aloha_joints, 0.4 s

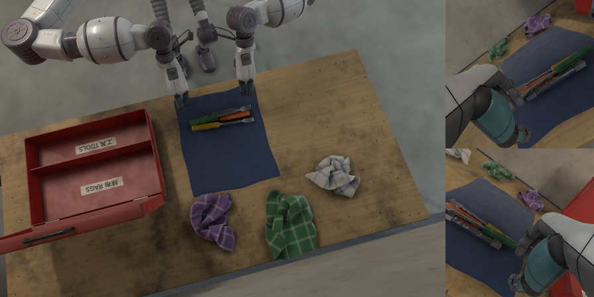R joints 127 49 -88 127 -126 87 -98, 688 -117 895, 2 -1 -100, 100 -8 2, 39, tips 22 28 153, 30 86 154, 6 88 154. L joints 108 49 -69 125 49 -87 65, 702 116 873, 2 0 -100, -100 9 -2, 39, tips 21 -28 153, 30 -88 154, 6 -87 155. Torso joints 284. Base. Camera 1272 -104 2020, -29 6 -96, 30 95 -4
[1.890, 0.856, -1.207, 2.182, 0.862, -1.517, 1.130, 0.33, 0.021, -0.028, 0.153, 0.030, -0.088, 0.154, 0.006, -0.087, 0.155, 2.214, 0.861, -1.533, 2.216, -2.196, 1.518, -1.704, 0.33, 0.022, 0.028, 0.153, 0.030, 0.086, 0.154, 0.006, 0.088, 0.154, 0.284, 0.000, 0.000, 0.000]

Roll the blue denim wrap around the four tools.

[1.874, 0.855, -1.213, 2.177, 0.841, -1.504, 1.130, 0.33, 0.021, -0.028, 0.153, 0.030, -0.088, 0.154, 0.006, -0.087, 0.155, 2.201, 0.855, -1.567, 2.210, -2.234, 1.493, -1.684, 0.33, 0.022, 0.028, 0.154, 0.030, 0.088, 0.154, 0.006, 0.088, 0.155, 0.282, 0.000, 0.000, 0.000]
